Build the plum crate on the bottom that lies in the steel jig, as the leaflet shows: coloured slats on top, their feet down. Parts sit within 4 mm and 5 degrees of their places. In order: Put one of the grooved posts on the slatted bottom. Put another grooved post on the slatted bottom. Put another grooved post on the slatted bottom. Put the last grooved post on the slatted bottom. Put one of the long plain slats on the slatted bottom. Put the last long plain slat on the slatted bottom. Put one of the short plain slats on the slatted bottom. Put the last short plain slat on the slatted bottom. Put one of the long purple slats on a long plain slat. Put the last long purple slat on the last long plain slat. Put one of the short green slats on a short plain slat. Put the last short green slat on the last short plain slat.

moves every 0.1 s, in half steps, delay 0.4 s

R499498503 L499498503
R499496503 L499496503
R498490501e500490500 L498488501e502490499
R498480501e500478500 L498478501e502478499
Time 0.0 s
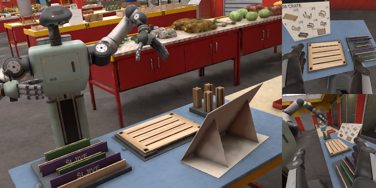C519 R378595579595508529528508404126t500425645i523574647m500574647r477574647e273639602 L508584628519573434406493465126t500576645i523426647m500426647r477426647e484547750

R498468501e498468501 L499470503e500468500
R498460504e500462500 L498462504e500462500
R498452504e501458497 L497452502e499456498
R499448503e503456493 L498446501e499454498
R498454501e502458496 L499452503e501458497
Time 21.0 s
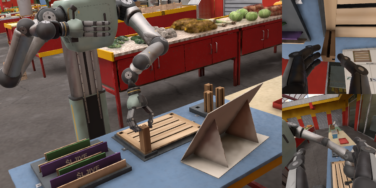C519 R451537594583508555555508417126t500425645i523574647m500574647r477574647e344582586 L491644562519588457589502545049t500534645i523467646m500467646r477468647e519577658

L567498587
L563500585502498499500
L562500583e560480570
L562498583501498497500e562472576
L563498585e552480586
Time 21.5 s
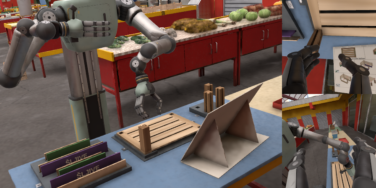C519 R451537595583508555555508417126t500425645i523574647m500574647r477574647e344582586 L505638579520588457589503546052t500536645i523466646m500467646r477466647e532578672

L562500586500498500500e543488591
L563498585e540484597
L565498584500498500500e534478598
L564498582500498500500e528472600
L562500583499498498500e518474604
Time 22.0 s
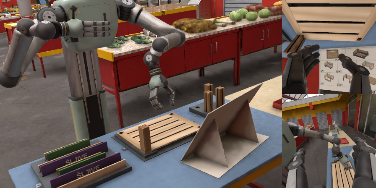C519 R451538594583508555555508417126t500425645i523574647m500574647r477574647e344582586 L522638602522588458588501548052t500536645i523466646m500466646r477466647e547574695

L562498583499498498500e512472606
L562498583500498500500
L562498583500498500500
L562498583499498498500
L562498583499498498500
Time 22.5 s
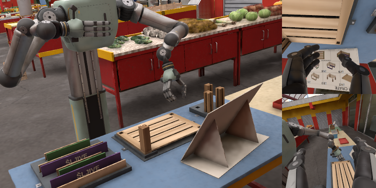C519 R451537595583508555555508417126t500425645i523574647m500574647r477574647e344582586 L539638624523588458587501550052t500536645i523466646m500466646r477466647e553567724

L562498583
L561498582497498499500
L561498582
L562498583500498500500
L562498583500498500500
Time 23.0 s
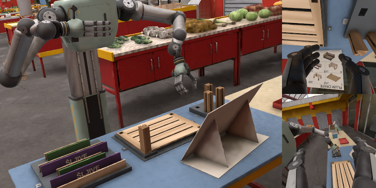C519 R452537595583508555555508417126t500425645i523574647m500574647r477574647e344582586 L557638647524588458586501551052t500536645i523466646m500466646r477466647e553551749

L562500583499498498500
L561500582499498498500
L558498577
L547498565500498500500
L533498548
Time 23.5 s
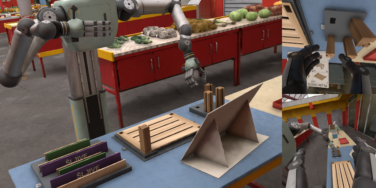C519 R452537595583508555555508417126t500425645i523574647m500574647r477574647e344582586 L574637670526587458585501553052t500536645i523466646m500466646r477466647e548533764

L519498528
L506498513
hold
hold
hold
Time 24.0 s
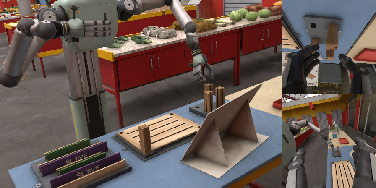C519 R452537595583508555555508417126t500425645i523574647m500574647r477574647e344582586 L586637685526587458584501554052t500536645i523466646m500466646r477466647e545524768

L498498501
hold
L497498499
L496498498
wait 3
L497518499501498497500t500498500i500501500m500501500r500501500
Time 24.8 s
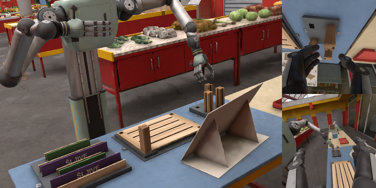C519 R452537595583508555555508417126t500425645i523574647m500574647r477574647e344582586 L586637685526587458584501554052t500536645i523466646m500466646r477466647e545524768

L497538499t500495500i500502500m500502500r500503500
L497548499501500497500t500499500i500501500m500501500r500501500
L500546500
L497538499501500497500
L498526501
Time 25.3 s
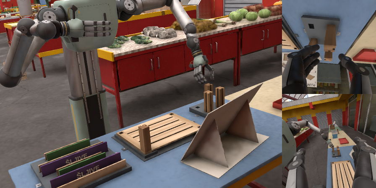C519 R452537595583508555555508417126t500425645i523574647m500574647r477574647e344582586 L586642685527587459584500555050t500534645i523467646m500467646r477467647e546527767

L497514502
hold
hold
Lt500499500i500501500m500501500r500502500
Lt500495500i500505500m500505500r500505500
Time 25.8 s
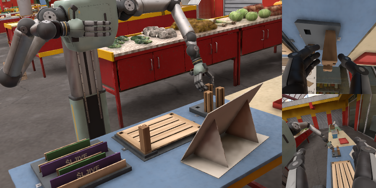C519 R452537595583508555555508417126t500425645i523574647m500574647r477574647e344582586 L586651685529587459584498555049t500534645i523467646m500468646r477468647e547533765

Lr500505500
Li500505500m500505500r500505500
Lt500495500i500504500m500505500r500505500
Li500504500m500505500r500505500
Lt500495500i500504500m500505500r500505500
Lt500495500i500504500m500504500r500505500
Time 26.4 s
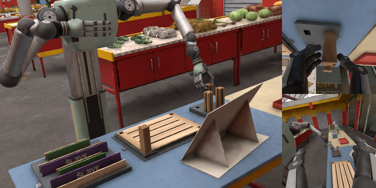C519 R452537595583508555555508417126t500425645i523574647m500574647r477574647e344582586 L586651685529587459584498555041t500530645i523472646m500472646r477472647e547534765

Lt500501500i500504500m500499500r500501500
Li500504500m500499500r500499500
Lt500490497i500504499m500506498r500506498
Lt500478493i500508498m500511497r500512497
L497494499t500474491i500510497m500513497r500513496
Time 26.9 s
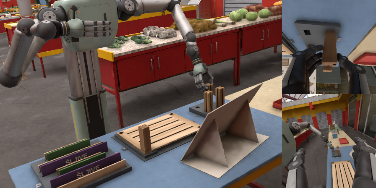C519 R452537595583508555555508417126t500425645i523574647m500574647r477574647e344582586 L586651685529587459584498555034t500527645i523477646m500476647r477477647e547533765

L497472499i500511496
L497448499t500476491i500512496m500515496r500514496
L487436495
L468438485t500480492i500508498m500515495r500513496
L442460469500502500500t500477490i500510497m500516494r500515495
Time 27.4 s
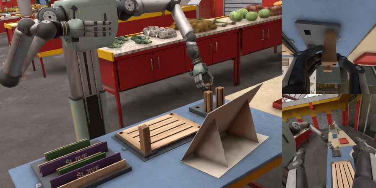C519 R452537595583508555555508417126t500425645i523574647m500574647r477574647e344582586 L586647685529587459584498555030t500524644i523479646m500476647r477478647e547532765

L419482453t500475489i500511497m500517494r500516495
L405496446
L405498446498502501500
L405500446
L405500446
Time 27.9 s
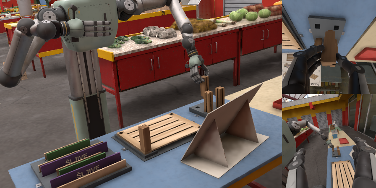C519 R452537595583508555555508417126t500425645i523574647m500574647r477574647e344582586 L575637678529587459584498554030t500524644i523479646m500477647r477478647e546526767

L405500446500502500500
L405500446e518572451
L408500447e517578440
L407500445499502503500
L406502448
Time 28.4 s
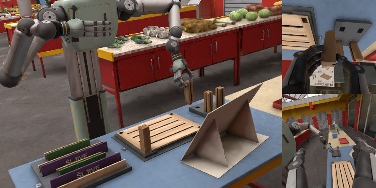C519 R452537595583508555555508417126t500425645i523574647m500574647r477574647e344582586 L546637661527587458585499553030t500524644i523480646m500477647r477478647e549541760

L407500450
L407500450
L409500449e493570330
L426500456501500502500e505508327
L447500469e515450339
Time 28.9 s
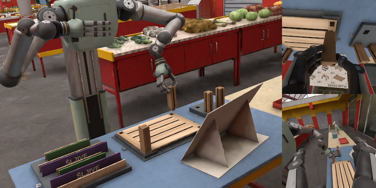C519 R452537595583508555555508417126t500425645i523574647m500574647r477574647e344582586 L524638648526587457586500552030t500524644i523480646m500477647r477478647e552564740

L459502480e509422351
L461500483502500499500e495424358
L451500478e470426351
L433500466e440426332
L421498455e413430334
